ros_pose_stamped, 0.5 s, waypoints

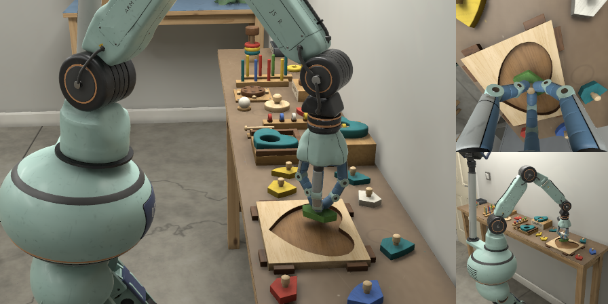R 398 -231 54, 0 0 -100, 63 -78 0, 7, tips 0 -13 145, 8 5 145, -10 6 145. Base. Camera 163 -1259 613, 6 92 -40, 100 -7 -1
pose: {position: {x: 0.3981, y: -0.2307, z: 0.0544}, orientation: {x: 0.942, y: 0.335, z: 0.001, w: 0.001}}
gripper: {position: 0.0070}
thumb: {thumb_x: 0.0000, thumb_y: -0.0126, thumb_z: 0.1448}
index: {index_x: 0.0084, index_y: 0.0052, index_z: 0.1446}
middle: {middle_x: -0.0105, middle_y: 0.0058, middle_z: 0.1447}
base: {forward: 0.0000, left: 0.0000, turn_left: 0.000}

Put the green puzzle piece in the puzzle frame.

pose: {position: {x: 0.4011, y: -0.2321, z: 0.0427}, orientation: {x: 0.942, y: 0.335, z: 0.001, w: 0.001}}
gripper: {position: 0.0163}
thumb: {thumb_x: 0.0000, thumb_y: 0.0086, thumb_z: 0.1315}
index: {index_x: -0.0168, index_y: -0.0098, index_z: 0.1242}
middle: {middle_x: 0.0159, middle_y: -0.0105, middle_z: 0.1234}
